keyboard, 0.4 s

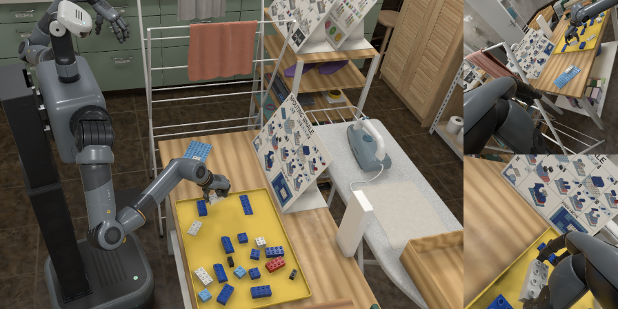R 31 1263 1125, 0 100 0, 89 0 45, 38, tips 16 8 124, 27 81 125, 6 44 64, -13 42 57. L -435 925 1672, 0 100 0, -93 0 38, 96, tips 17 13 122, 29 -106 123, 6 -107 125, -18 -107 121. Base. Camera 2129, 5 68 73, 100 -7 0

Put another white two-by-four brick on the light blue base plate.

R> a42 r3 w81 q14 x15 middle 0 1 -1 ring 0 1 -1
